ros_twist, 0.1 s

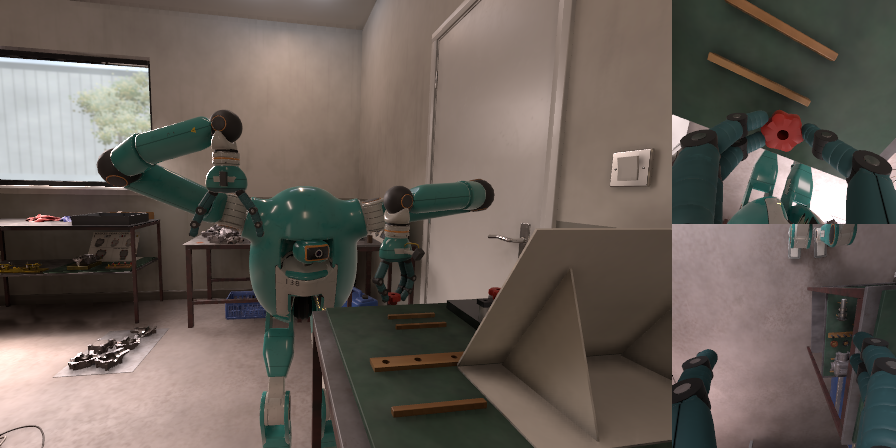R 369 -199 1083, 0 0 -100, 0 100 0, 126, tips 0 -75 146, 12 74 147, -12 74 147. L 392 199 924, -2 -1 -100, 39 -92 1, 31, tips 0 25 145, 12 -23 146, -12 -24 146. Base. Camera 1124 -63 1178, -98 15 -10, 15 99 2

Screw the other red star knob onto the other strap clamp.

right_twist: {linear: {x: 0.000, y: 0.000, z: 0.000}, angular: {x: 0.00, y: 0.00, z: 0.00}}
right_gripper: {position: 0.126}
right_thumb: {thumb_x: 0.000, thumb_y: 0.000, thumb_z: 0.000}
right_index: {index_x: 0.000, index_y: 0.000, index_z: 0.000}
right_middle: {middle_x: 0.000, middle_y: 0.000, middle_z: 0.000}
left_twist: {linear: {x: 0.051, y: 0.184, z: 0.112}, angular: {x: 0.00, y: 0.00, z: 0.92}}
left_gripper: {position: 0.016}
left_thumb: {thumb_x: 0.000, thumb_y: 0.000, thumb_z: 0.000}
left_index: {index_x: 0.000, index_y: 0.000, index_z: 0.000}
left_middle: {middle_x: 0.000, middle_y: 0.000, middle_z: 0.000}
cmd_vel: {linear: {x: 0.000, y: 0.000}, angular: {z: 0.00}}
